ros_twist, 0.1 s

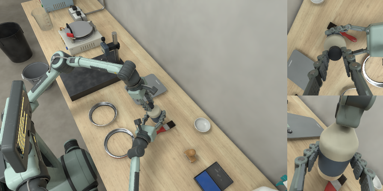R 667 -108 1005, 81 55 -19, 58 -74 34, 64. L 630 -93 1094, 32 -17 -93, -73 -67 -13, 30. Camera 344 -497 1823, 32 51 -80, 85 -53 0

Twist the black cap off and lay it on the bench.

right_twist: {linear: {x: 0.000, y: 0.000, z: 0.000}, angular: {x: 0.00, y: 0.00, z: 0.00}}
right_gripper: {position: 0.050}
left_twist: {linear: {x: -0.004, y: -0.005, z: -0.008}, angular: {x: -0.57, y: 0.33, z: 1.81}}
left_gripper: {position: 0.016}
